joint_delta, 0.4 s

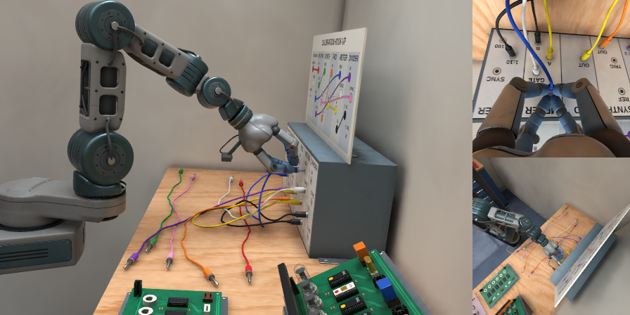R joints 31 -43 -5 131 23 7 -28, 658 -116 181, 75 -23 -62, 63 55 55, 6, tips 0 -18 155, 16 0 156, 0 7 151, -9 0 151. Torso joints 551. Base. Camera 87 -1054 447, 40 89 -23, 92 -39 6

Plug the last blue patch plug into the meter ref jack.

R503510535489499444500494t500526483i461500469m500473477r528500477 B500500500
